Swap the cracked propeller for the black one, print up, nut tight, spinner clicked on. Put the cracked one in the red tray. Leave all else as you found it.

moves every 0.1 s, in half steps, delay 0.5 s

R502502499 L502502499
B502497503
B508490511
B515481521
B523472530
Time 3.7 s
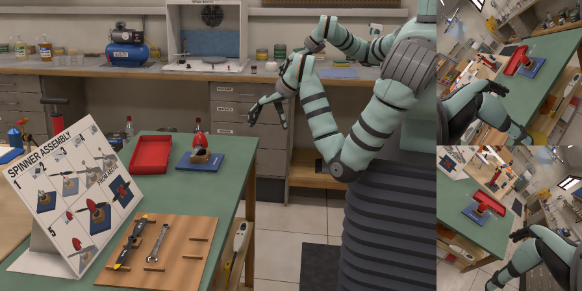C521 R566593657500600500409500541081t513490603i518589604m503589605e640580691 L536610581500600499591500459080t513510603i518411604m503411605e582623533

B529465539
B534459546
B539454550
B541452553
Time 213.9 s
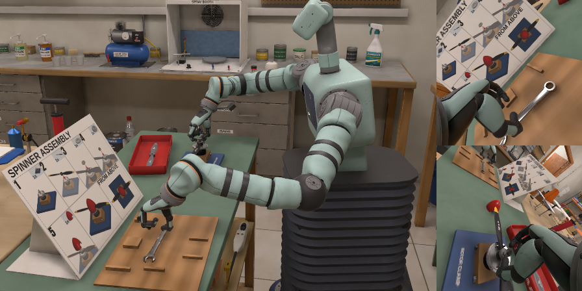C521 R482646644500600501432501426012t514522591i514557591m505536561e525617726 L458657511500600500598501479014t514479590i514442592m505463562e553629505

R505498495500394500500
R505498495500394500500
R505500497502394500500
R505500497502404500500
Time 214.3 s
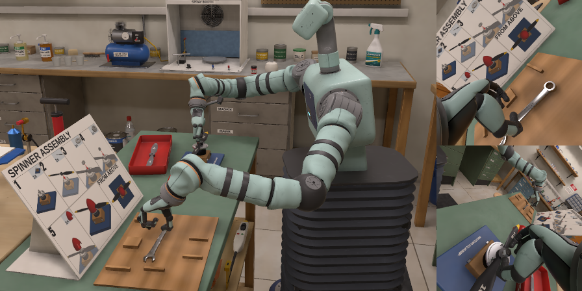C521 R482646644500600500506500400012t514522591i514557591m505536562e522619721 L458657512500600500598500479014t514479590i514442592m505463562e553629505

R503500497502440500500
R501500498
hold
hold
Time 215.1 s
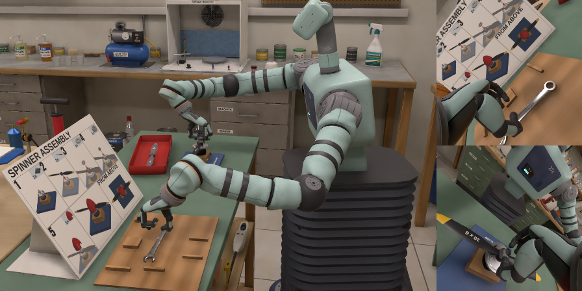C521 R482646643501600499591499459012t514522591i514557591m505536562e512610699 L458657512500600500598500479014t514479590i514442592m505463562e553629505

R504502499500516500500t500502500i500495501
R502502500500526500500t499497500
R501502498500556500500i501495500
R502500500500586500500t500501499i500497498
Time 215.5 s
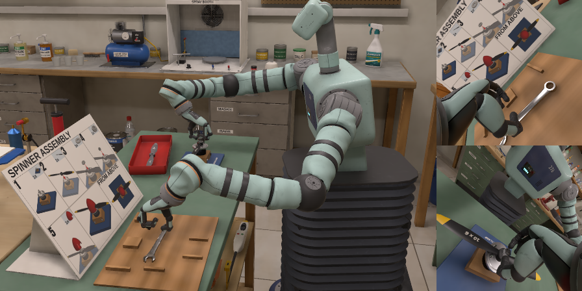C521 R482646643500600500590500457007t515525591i515553591m505536562e512610700 L458657511500600500598500479014t514479590i514442592m505463562e553629505

R500500502500600500500t501506497i501495496m500500498e535538570
R500502500500602500500t501509496i501493495m500500497
R500502500498604500500t501507497
R500500500498602500500t501507498i502492496m500500497
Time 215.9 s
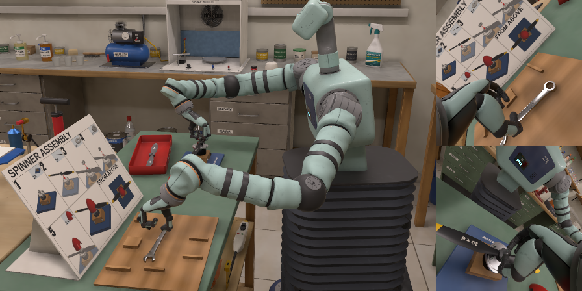C521 R482646643500600500576500435006t514524591i515549593m505536562e514613705 L458657511500600500598500479014t514479590i514442592m505463562e553629505

R502500501498602500500m500500497e527500547
R502500501498604500500
R504500499500602500500t501507497m500500497e508488515
R504500499500602500500
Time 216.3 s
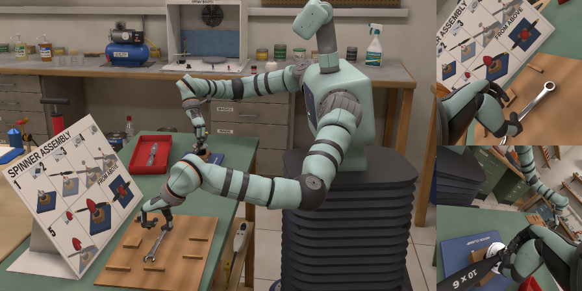C521 R482646644500600501509501400003t514527589i515548591m505536560e522619720 L458657512500600500598500479014t514479590i514442592m505463562e553629505

R504500499500602502500
R506500499500604502500m500501498
R506500499500604502500
R506500499500604500500
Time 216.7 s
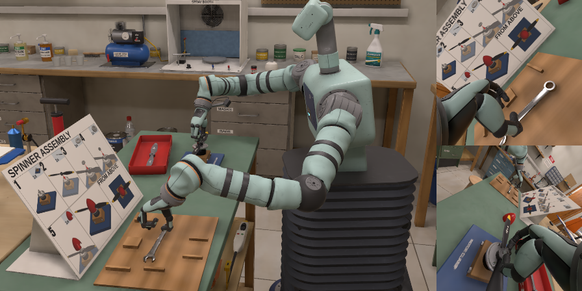C521 R482646644501600501436501423002t514527590i517548591m505536556e525616727 L458657511500600500598500479014t514479590i514442592m505463562e553629505

R505500497502604500500
R505500497504596501500
R503498497505558503500
R501498498502520501500
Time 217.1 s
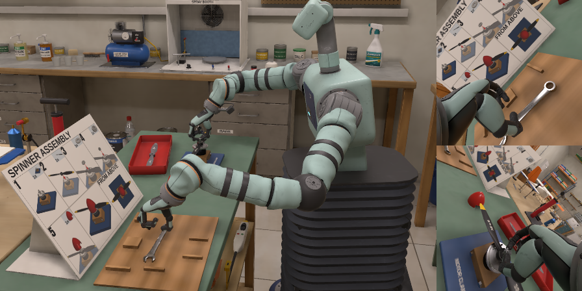C521 R482646644501600500400501492002t514528590i517548591m505537554e519610719 L458657511500600500598500479014t514479590i514442592m505463562e553629505

hold
Rt502506498i500494497m500501499
Rt502503498i500496498
Rt501501499i500499499m500499500
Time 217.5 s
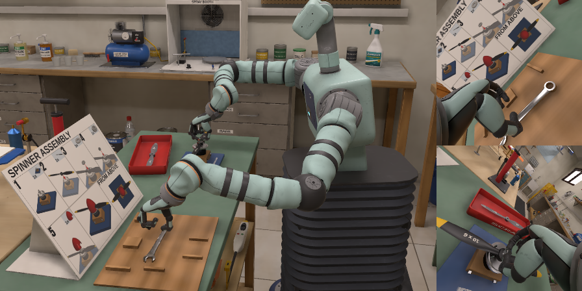C521 R482646644500600500415500553003t514528590i517548591m505537553e512595705 L458657511500600500598500479014t514479590i514442592m505463562e553629505

R503500497500496500500t499500500i501500500m500499501
R503500497500490500500t499499500i500501500
R503500497500478500500t500498500i500502500
R503500495500446500500t500497500i500502500
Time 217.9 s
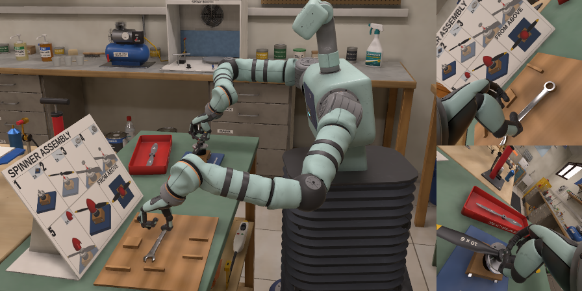C521 R482646645500600500416500554004t514527590i517548591m505538553e512595704 L458657512500600500598500479014t514479590i514442592m505463562e553629505

R501502498500414500500t500495500i500507499m500500501e536596574
R502502500500400500500t500497500i499508499m500499505
R502502500500396502500i498505499m500500505
R501500496499394502500i498502500m500500505
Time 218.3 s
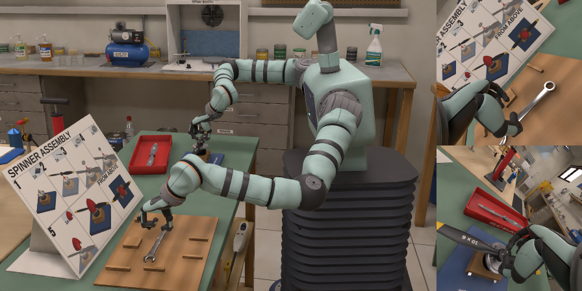C521 R482646644500600500411500546006t514525590i517550592m505537554e513597706 L458657511500600500598500479014t514479590i514442592m505463562e553629505

R501500496498394500500m500500504
R501500496498394500500i499499501m500500503e527528527
R501500496498396500500m500500502
R501500496498396500500
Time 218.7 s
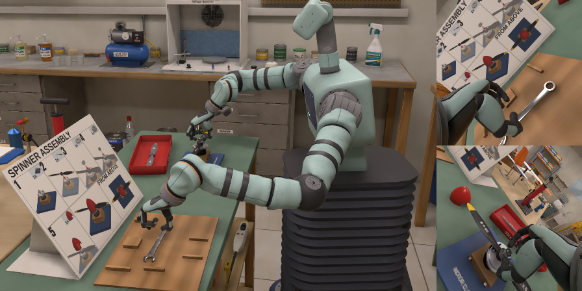C521 R482646644501600501403501477013t514521590i516557591m505536558e520613721 L458657512500600500598500479014t514479590i514442592m505463562e553629505

R501500496498396499500m500500501e483514469
R503500495498396499500
R505500495500396500500
R505498495500396500500
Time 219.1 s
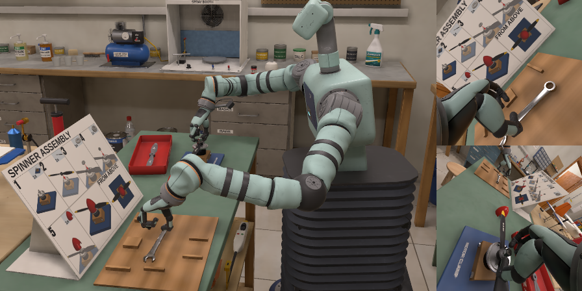C521 R482646644500600501450501414013t514521590i514557592m505536562e526618727 L458657512500600500598500479014t514479590i514442592m505463562e553629505

R505500495502396500500
R505500495502396500500
R505500497502402500500
R503500497502440500500
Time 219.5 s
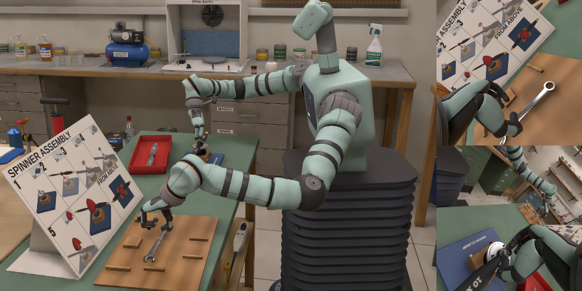C521 R482646644500600500527500404012t514521590i514557592m505536562e520618718 L458657512500600500598500479014t514479590i514442592m505463562e553629505

R501500498502480501500
R504500499
hold
Rt501502501i501497500
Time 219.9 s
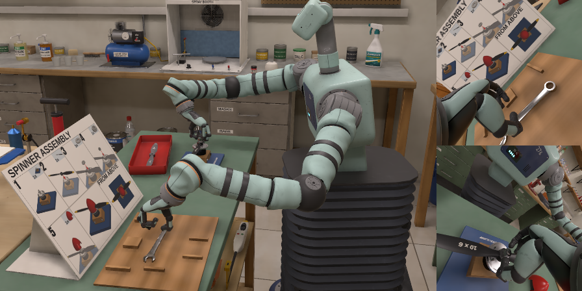C521 R482646643500600499587499451012t514521590i514557592m505536562e513611701 L458657511500600500598500479014t514479590i514442592m505463562e553629505

Rt501505501i501495500
R503500497500504500500i501495500
R504500499500506500500i500495500
R502502500500508500500i500495500
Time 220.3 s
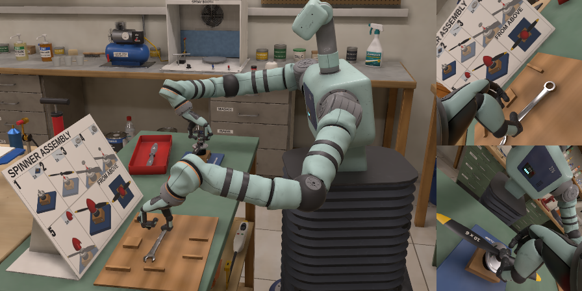C521 R482646643500600499591500459012t514521590i514557592m505536562e512610699 L458657512500600500598500479014t514479590i514442592m505463562e553629505

R501502498500516500500t500497500i501495500
R503500497500526500500t500499499i500498499
R502502500502556500500t500503498i501496497m500500498
R500502500500586500500t501507496i501494495m500500497
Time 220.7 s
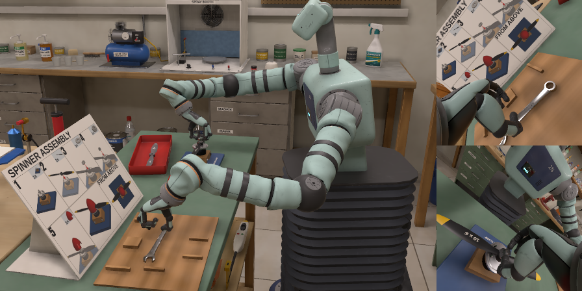C521 R482646643500600499590500456006t515526591i515551592m505536562e512610700 L458657511500600500598500479014t514479590i514442592m505463562e553629505

R500502500500600500500t501507497i502493496e537540569
R500500502500602500500t501508497i501491496m500500497
R502500501498602500500m500500497
R502500500499604502500i501491496
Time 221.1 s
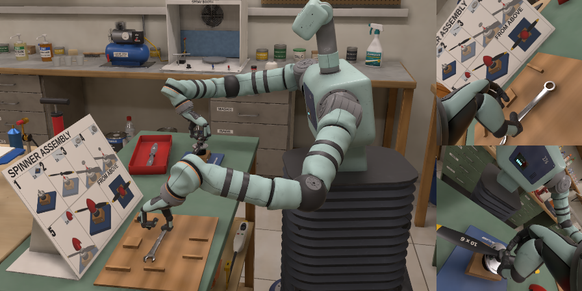C521 R482646643500600500576500435005t514525590i515549592m505536562e514613705 L458657511500600500598500479014t514479590i514442592m505463562e553629505

R502500500498604500500m500500497e529500547
R502500501498602500500
R504500501498602500500m500500498
R504500499500602500500m500500498e493488497
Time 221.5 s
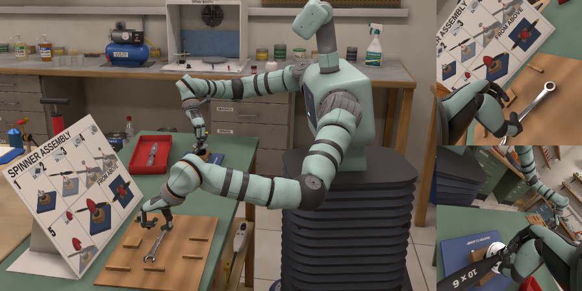C521 R482646643500600501509501400003t514527590i515548592m505537558e522619720 L458657511500600500598500479014t514479590i514442592m505463562e553629505

R504500499500604500500
R506502499500604502500
R506502499500604502500m500501499
R506500499502604500500
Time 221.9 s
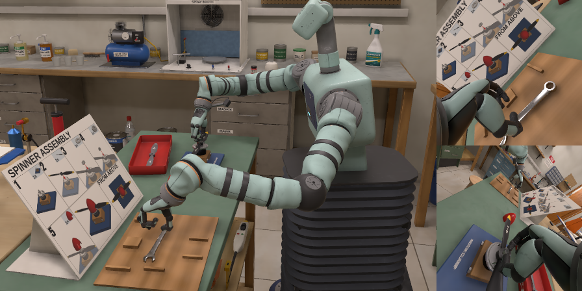C521 R482646644500600500436500423002t514527590i515548592m505537555e525616727 L458657511500600500598500479014t514479590i514442592m505463562e553629505

R505500497502602500500
R505500497502594501500
R505498497502560501500
R503498497502522501500
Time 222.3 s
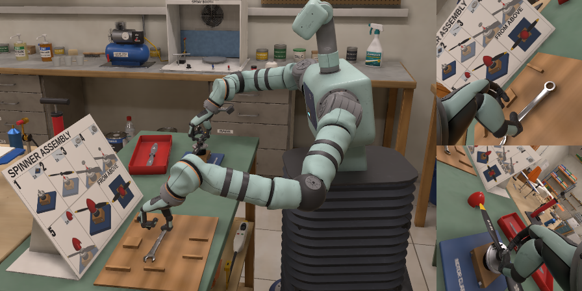C521 R482646644501600499400501492003t514527590i515548592m505537554e519610719 L458657512500600500598500479014t514479590i514442592m505463562e553629505

hold
hold
R503500497502498500500t501505498i501494496
R503500497502496500500t500502499i500498499
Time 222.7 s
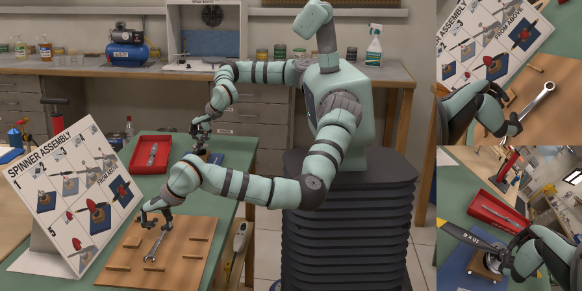C521 R482646645500600499415500553003t514527590i515548592m505538553e512595705 L458657511500600500598500479014t514479590i514442592m505463562e553629505

R503500497500490500500t500499500i500501500
R503500497500478500500t500499500i500501500
R503502497500446500500t500498500i500502500
R501502498500414500500t500497500
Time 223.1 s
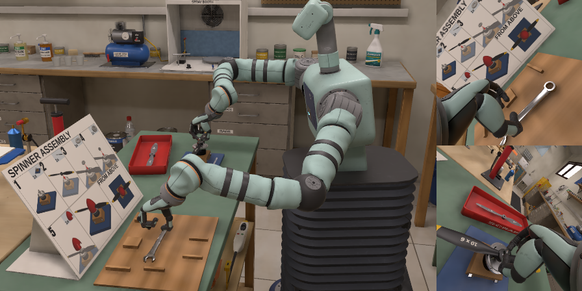C521 R482646645500600500416500554003t514527590i515548592m505538553e512595704 L458657512500600500598500479014t514479590i514442592m505463562e553629505

R501502498500398500500t499494500i499507499m500500501e547592577
R501502498500394502500t500497500i499508499m500499505
R501500498499394502500i499506499m500500505
R501500496498396500500i500502500m500500505
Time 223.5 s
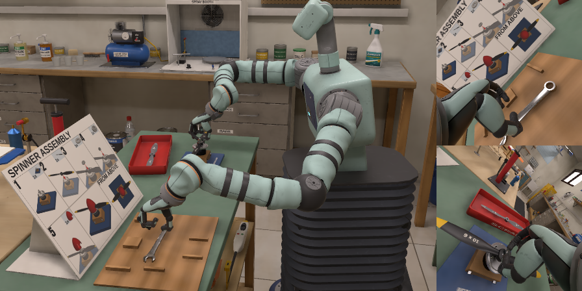C521 R482646644501600500406501534006t514526590i515550592m505538553e514601709 L458657511500600500598500479014t514479590i514442592m505463562e553629505

R501500496498396500500i500499500m500500505
R501500496498396500500e512524509
R501500496498396500500
R501500496498396499500
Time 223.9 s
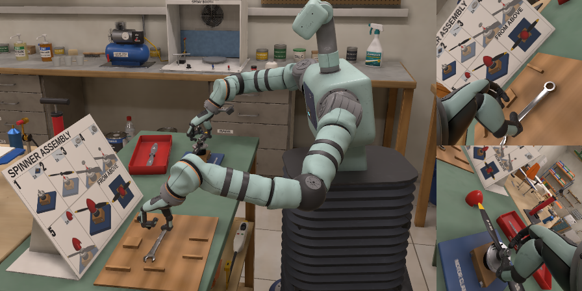C521 R482646644501600501410501457014t514521590i514558591m505537557e523615724 L458657512500600500598500479014t514479590i514442592m505463562e553629505

R503498495498396499500m500500501
R505500495500396500500
R505500495500394500500
R505500495500394500500
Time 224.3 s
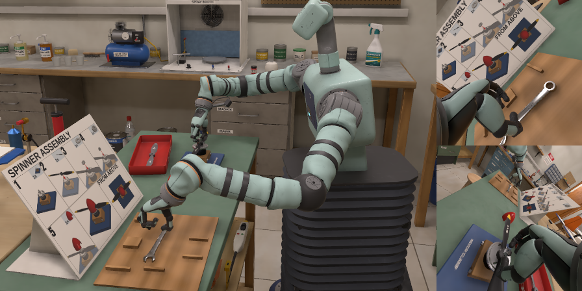C521 R482647644500600501468501405013t514521590i514557591m505537562e525619726 L458657512500600500598500479014t514479590i514442592m505463562e553629505

R505500497502396500500
R503500497502404500500
R503500497502440500500
R503500497502480501500
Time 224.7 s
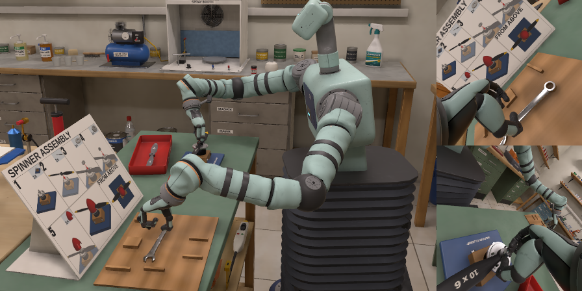C521 R482646644500600499546500411013t514521590i514557591m505537562e518617714 L458657512500600500598500479014t514479590i514442592m505463562e553629505

R502500500502496501500
hold
hold
R503502497502502501500t500502500i500497500
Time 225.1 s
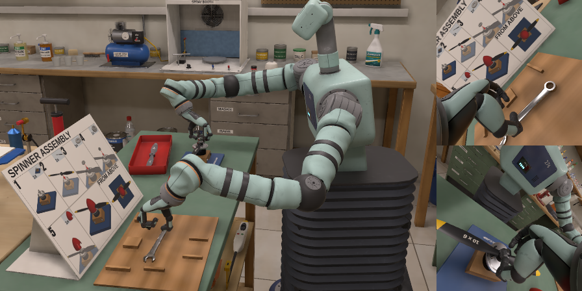C521 R482646643501600499590499457013t514521590i514557591m505537562e512610700 L458657511500600500598500479014t514479590i514442592m505463562e553629505

R505502497500504500500t500504500i500495500
R504500499500506500500
R502500500500510500500t501504500i501495500
R501502498500516500500i501495500
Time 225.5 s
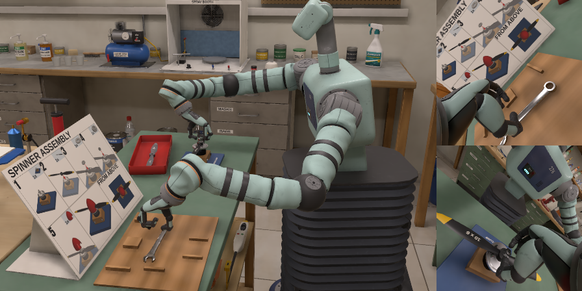C521 R482646643500600499591499459013t514521590i514557591m505537562e512610699 L458657512500600500598500479014t514479590i514442592m505463562e553629505

R503502497500526500500i500495500
R504502499500554500500t500502500i499500500e517530537
R502502500500586500500t500501499i500498498m500500499
R500502500500600500500t500504498i501495497m500500497
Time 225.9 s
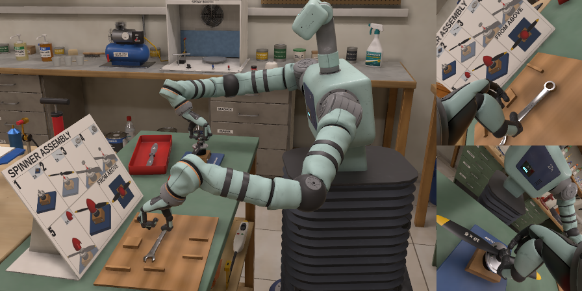C521 R482646643500600499589500454007t514525590i515552592m505537562e512610700 L458657511500600500598500479014t514479590i514442592m505463562e553629505

R500502500500602500500t501507497i502492496
R502500500500602500500m500500497
R502500501499604502500t501508497i501492496m500500497e534512560
R502500501499604502500i501492496
